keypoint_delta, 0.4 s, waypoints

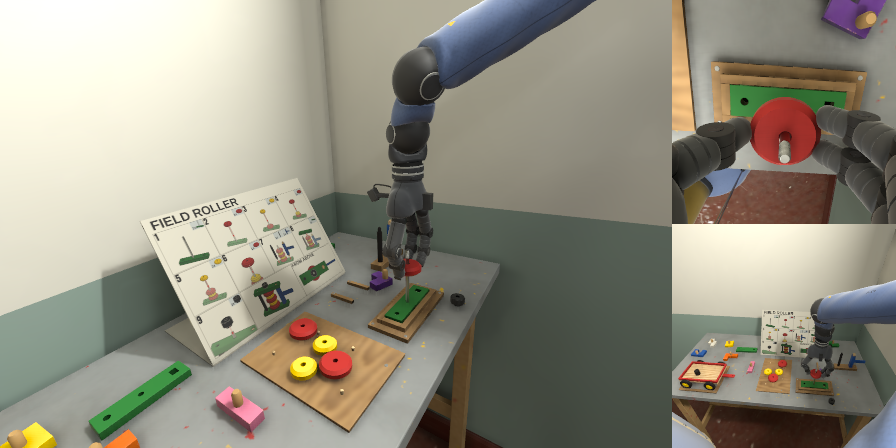R 128 301 599, -1 100 0, 60 1 80, 49, tips 0 -37 176, 15 34 178, -15 35 177. Base. Camera 423, -2 32 95, 100 7 0

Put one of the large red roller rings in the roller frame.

R500569499508501513490501489t500521494i500483496m500484496 B500500500
